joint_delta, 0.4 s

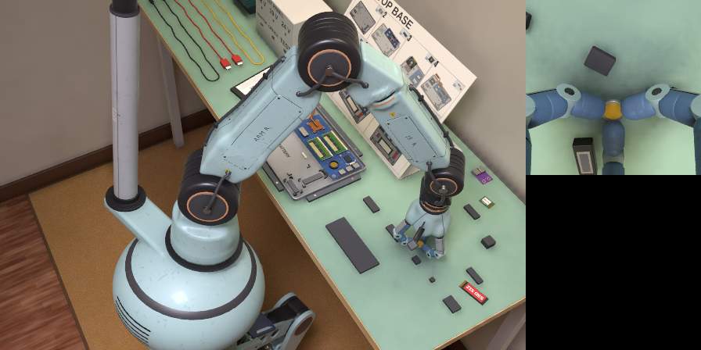R joints 48 20 115 14 38 -132, 271 -323 7, 0 0 -100, 28 96 0, 14, tips 0 -16 132, 13 7 132, -13 7 132. Torso joints 153. Base. Camera -512 -629 1199, 44 45 -78, 71 -70 0

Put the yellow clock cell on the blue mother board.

R502486497495516504486t500503498i497498498m502498498 B500500500
